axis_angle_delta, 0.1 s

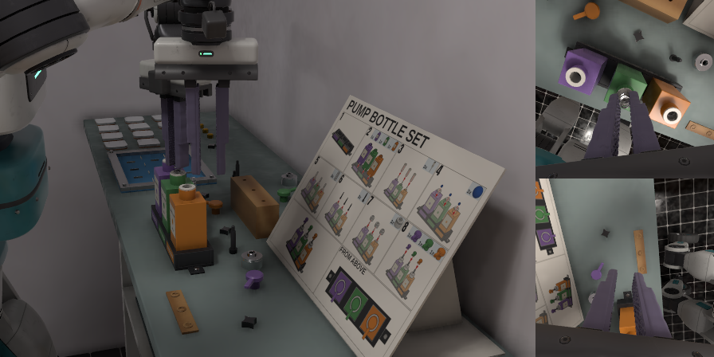R 390 -240 229, 0 0 -100, -99 14 0, 21. L 361 19 155, 0 0 -100, 64 -77 0, 13. Base. Camera 307 -1092 509, 18 93 -33, 98 -18 2

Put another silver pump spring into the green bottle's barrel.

left position: 0.0 0.0 -0.7; gripper: 0.9
base: 0.0 0.0 0.0
